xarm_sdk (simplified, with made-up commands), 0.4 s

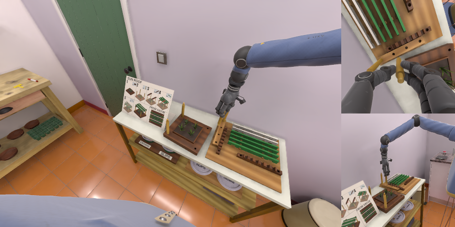R 794 -1 181, 0 0 -100, -85 53 0, 7, tips 0 -15 176, 15 15 178, -15 14 178. Base. Camera 130 32 747, 63 33 -70, 46 -89 -1
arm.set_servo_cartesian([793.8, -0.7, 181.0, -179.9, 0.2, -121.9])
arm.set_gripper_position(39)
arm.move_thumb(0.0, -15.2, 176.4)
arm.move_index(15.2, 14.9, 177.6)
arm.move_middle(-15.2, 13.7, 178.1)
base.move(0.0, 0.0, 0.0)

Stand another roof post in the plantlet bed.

arm.set_servo_cartesian([755.9, 58.8, 176.0, -179.5, -0.1, -121.9])
arm.set_gripper_position(0)
arm.move_thumb(0.0, -6.0, 173.0)
arm.move_index(15.2, 7.8, 175.1)
arm.move_middle(-15.2, 6.2, 175.4)
